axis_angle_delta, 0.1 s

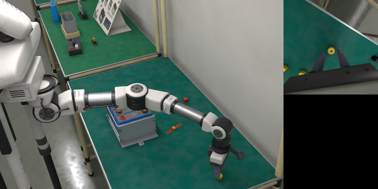R 902 -163 40, -1 1 -100, -51 -86 0, 40. Base. Camera 643 -1204 1160, -2 82 -57, 100 -4 -8

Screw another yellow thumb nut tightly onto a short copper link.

position: 0.1 -0.2 -0.8
